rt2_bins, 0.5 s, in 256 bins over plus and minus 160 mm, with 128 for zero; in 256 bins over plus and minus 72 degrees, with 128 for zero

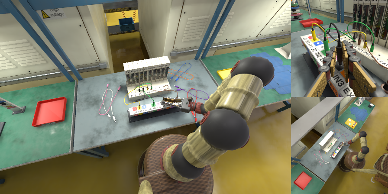R 426 -68 160, 55 82 -18, 83 -56 0, 12. Base. Camera 41 172 923, 50 -12 -86, -23 -97 0

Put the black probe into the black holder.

0 128 128 113 128 128 128 241 128 128 128
